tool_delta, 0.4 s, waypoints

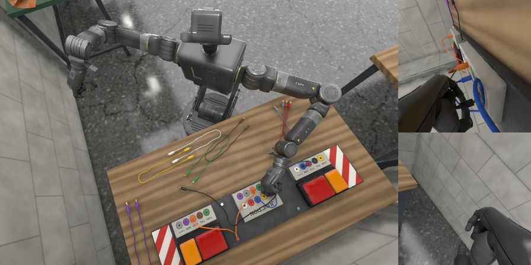R -549 740 447, 0 100 0, -72 0 -70, 15, tips 17 26 106, 17 68 108, 6 43 74, -10 40 67, -22 39 60. L 305 875 -19, 28 40 -87, 94 4 33, 2, tips 18 -34 106, 18 -57 108, 7 -45 62, -10 -44 55, -23 -42 51. Base. Camera 1781, -3 95 31, 100 4 0

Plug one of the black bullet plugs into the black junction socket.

R500500500500500500499t500500500i500500499m500500499r500500500l501500499 L505499502500500500498t502487494i503513492m500500501r500500500l500500500 B500500500
